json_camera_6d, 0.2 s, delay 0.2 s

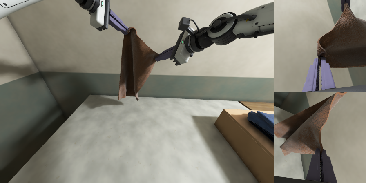R 109 -174 475, -49 -3 87, 42 -88 21, 3. L -60 -306 458, 54 0 84, -10 99 7, 6. Base. Head 6 32. Camera 1357, 0 -85 -52
{"right": {"position": [0.109, -0.174, 0.475], "rotation": [-0.763, -0.470, -0.444, 0.423, -0.882, 0.206], "gripper": 0.003}, "left": {"position": [-0.060, -0.306, 0.458], "rotation": [0.837, 0.125, -0.533, -0.104, 0.992, 0.068], "gripper": 0.006}, "base": [0.000, 0.000, 0.000], "head": [0.100, 0.550]}

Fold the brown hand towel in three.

{"right": {"position": [0.141, -0.210, 0.472], "rotation": [-0.898, -0.286, -0.334, 0.272, -0.958, 0.088], "gripper": 0.001}, "left": {"position": [-0.068, -0.297, 0.469], "rotation": [0.816, 0.107, -0.568, -0.080, 0.994, 0.072], "gripper": 0.007}, "base": [0.000, 0.000, 0.000], "head": [0.100, 0.551]}
